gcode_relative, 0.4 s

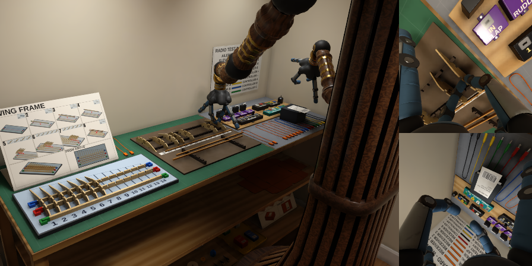R 518 -623 1007, 49 -42 -77, 42 88 -22, 37, tips 0 -29 163, 146 0 157, 0 28 163, -146 0 158. L 716 -160 808, 0 1 -100, 0 -100 -1, 0, tips 0 9 179, 143 0 160, 0 -10 179, -146 0 158. Base. Camera -478 1077 1483, 67 -62 -40, -66 -75 5

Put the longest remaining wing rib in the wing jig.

T1 G91 G1 X0.0 Y0.0 Z0.0 A0.0 B0.0 C0.0 S37.2
T2 G91 G1 X-1.1 Y4.2 Z35.5
T2 M100 (thumb) 0.0 -18.4 -16.6
T2 M100 (index) -11.8 0.0 10.6
T2 M100 (middle) 0.0 25.1 -26.9
T2 M100 (ring) 10.3 0.0 7.7
